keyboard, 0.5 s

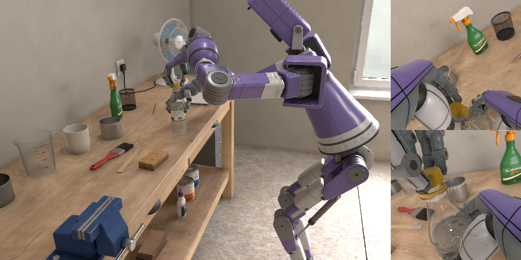R -98 544 1479, -21 65 -74, -96 0 27, 54, tips 15 12 124, 21 80 125, 4 83 125, -13 80 121. L -94 429 1485, 0 100 0, 98 0 -18, 23, tips 16 -29 124, 21 -67 125, 4 -69 125, -12 -62 122. Camera 1529, -2 40 92, 100 4 0

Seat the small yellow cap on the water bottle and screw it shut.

R> x15 L> f3 x15 thumb 0 -1 -1 index 0 1 -1
